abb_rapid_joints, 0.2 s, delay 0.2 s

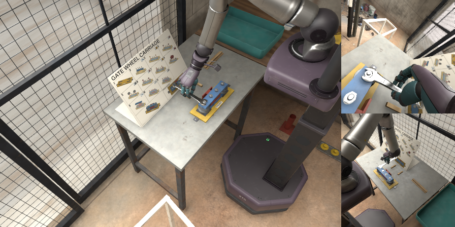R joints -20 69 -4 98 -84 -39 20, 445 232 881, 1 2 -100, 6 100 2, 13, tips 16 32 125, 24 59 125, 6 60 124, -10 44 56, -22 42 51. Torso joints 887. Base. Camera -75 898 1883, 42 -42 -81, -76 -65 -6
MoveAbsJ [-19.8,69.1,-4.5,98.2,-83.9,-39.2,20.4], vmax, fine, tool0;
g_MoveTo 12.9;
Set_thumb [16.5,31.7,124.7];
Set_index [24.2,59.0,125.5];
Set_middle [6.0,60.1,124.4];
Set_ring [-10.1,43.6,56.1];
Set_little [-22.1,42.2,50.8];
Set_torso [887.2];
Set_base [0.0,0.0,0.0];

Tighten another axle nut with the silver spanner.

MoveAbsJ [-20.1,69.4,-4.9,96.3,-85.7,-39.5,23.0], vmax, fine, tool0;
g_MoveTo 0.6;
Set_thumb [21.3,49.5,119.3];
Set_index [21.5,47.3,120.8];
Set_middle [6.0,52.3,120.9];
Set_ring [-10.2,43.7,56.0];
Set_little [-21.8,42.3,50.9];
